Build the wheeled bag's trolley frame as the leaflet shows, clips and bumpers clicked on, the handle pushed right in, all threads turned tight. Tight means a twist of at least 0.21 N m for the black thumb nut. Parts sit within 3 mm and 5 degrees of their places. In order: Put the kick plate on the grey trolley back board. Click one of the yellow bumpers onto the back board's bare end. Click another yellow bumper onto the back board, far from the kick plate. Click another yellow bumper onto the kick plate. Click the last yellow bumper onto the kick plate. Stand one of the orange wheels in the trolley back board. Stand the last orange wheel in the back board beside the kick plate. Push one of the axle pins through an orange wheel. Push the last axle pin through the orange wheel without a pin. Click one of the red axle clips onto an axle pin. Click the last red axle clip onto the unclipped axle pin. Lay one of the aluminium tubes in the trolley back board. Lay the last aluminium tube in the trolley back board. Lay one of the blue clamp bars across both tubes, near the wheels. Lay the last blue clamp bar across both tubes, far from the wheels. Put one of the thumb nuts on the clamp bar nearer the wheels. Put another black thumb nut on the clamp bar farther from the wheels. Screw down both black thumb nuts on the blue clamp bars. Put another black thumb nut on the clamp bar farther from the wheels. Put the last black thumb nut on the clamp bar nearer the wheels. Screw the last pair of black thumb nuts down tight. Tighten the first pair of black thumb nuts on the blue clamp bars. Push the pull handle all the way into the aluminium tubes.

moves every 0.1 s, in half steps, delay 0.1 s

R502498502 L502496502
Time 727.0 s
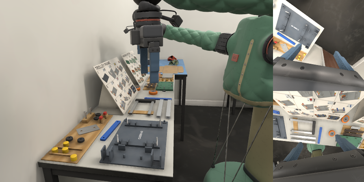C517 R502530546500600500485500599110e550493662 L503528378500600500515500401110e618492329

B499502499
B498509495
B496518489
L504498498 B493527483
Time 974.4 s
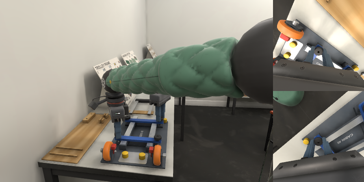C517 R520593448500600500426500433026e573535562 L474594416500600500499500600026e545509315

R504502500500616500500 L504500500500618500500
R504502500500612500500 L502500500500612500500e493514512
R504502500500574500500 L502500500500572500500
L502500500500528500500
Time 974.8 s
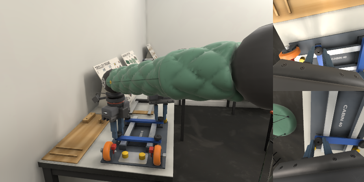C517 R520593448500600500400500497026e573537562 L474594416500600500565500576026e545510314

hold
hold
R504500500498500500510 L502500500500498500510
R504500500498500500509 L502500500500498500509
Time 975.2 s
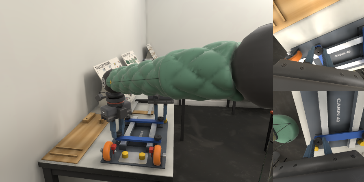C517 R520593448500600500400500510026e573537562 L474594416500600500574500568026e545510314

hold
hold
R502498502500492500500 L504496502500492500500
R502496502500452500500 L504496502500454500500
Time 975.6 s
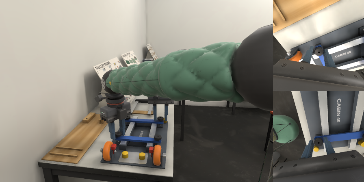C517 R520594448500600500401500510035e573538562 L474595415500600500573500568035e545510314

R502496500500410500500 L504496502500412500500e493504514
R502498500500388500500 L502496502500388500500
R502498502500384500500e496488494 L502494502500384500500e493498516
R502496502500384500500 L502496500500384500500
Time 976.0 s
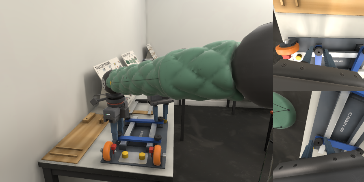C517 R520594448500600500409500458035e573536562 L474595416500600500529500596035e545509314

R502494502500384500500 L502494502498384500500e493496516
R504496500498384500500 L504496502498382500500
R502496502498384500500 L502494502500384500500e493496516
R502496502500384500500 L502498500500384500500
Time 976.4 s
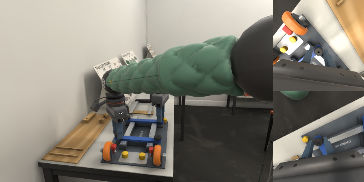C517 R520593448500600500470500405035e573533562 L474594416500600500449500586035e545507315

R502496502500382500500 L502494502500382500500e491500518
R502496500500382500500 L502496502500382500500
R502496502498384500500 L502496502500382500500e493496516
R502496502498384500500 L504498500498382500500
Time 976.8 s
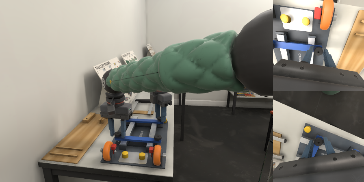C517 R520593448500600500550500413035e572531562 L474594416500600500402500520035e545506315

R502498502500384500500e496494494 L502494502498384500500e491496520
R504498500500382502500 L502496502500382500500
R502498500500382500500 L502496500500382500500e493496516
R502496502500382500500 L502496500500382500500
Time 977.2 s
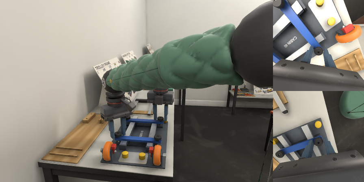C517 R520594448500600500598500478035e572529562 L474594416500600500419500441035e545503316

R502496502500382500500 L502494502500384500500e491494520
R502498502498384500500 L504498502500384500500
R502496502498382500500 L502496502500382500500e493494518
R502496502500382500500 L502496502500380500500
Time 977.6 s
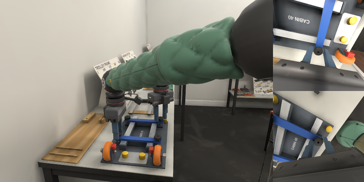C517 R520593448500600500582500558035e572527562 L474594416500600500490500401035e545500317

R504496500500380500500 L502496500500380500500e493494518
R504498500500382500500 L504498500500382500500
R502498500500382500500 L502496502500382500500e491492522
R502498502500384500500 L502496502500384500500
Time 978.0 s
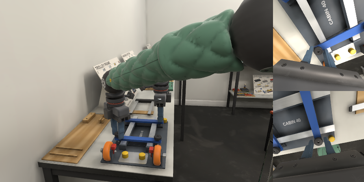C517 R520593448500600500510500599035e572526562 L474594415500600500568500427035e545497318

R502498502500382500500 L502494502500382500500e491492522
R502498502500384500500 L504498500498384500500
R502496500500390500500e496496492 L502496502498390500500e491492524
R502496500500428500500 L502496502500428500500
